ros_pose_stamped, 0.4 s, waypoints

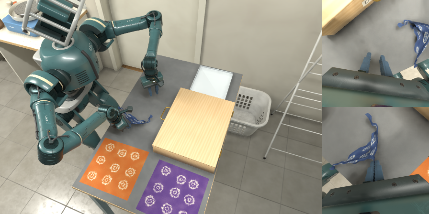R 352 -100 25, 20 33 -92, 81 -58 -3, 2. L 410 114 80, 3 -3 -100, -72 -70 0, 26. Base. Camera 827 -661 1091, -27 55 -79, 92 38 -5
right_pose: {position: {x: 0.3524, y: -0.1002, z: 0.0253}, orientation: {x: -0.873, y: -0.446, z: -0.169, w: 0.103}}
right_gripper: {position: 0.0018}
left_pose: {position: {x: 0.4097, y: 0.1145, z: 0.0802}, orientation: {x: 0.921, y: -0.390, z: 0.019, w: 0.009}}
left_gripper: {position: 0.0257}
base: {forward: 0.0000, left: 0.0000, turn_left: 0.000}

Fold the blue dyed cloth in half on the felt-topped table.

right_pose: {position: {x: 0.3569, y: -0.1160, z: 0.0241}, orientation: {x: -0.835, y: -0.495, z: -0.206, w: 0.122}}
right_gripper: {position: 0.0000}
left_pose: {position: {x: 0.4095, y: 0.1141, z: 0.0802}, orientation: {x: 0.921, y: -0.390, z: 0.019, w: 0.008}}
base: {forward: 0.0004, left: 0.0000, turn_left: 0.000}
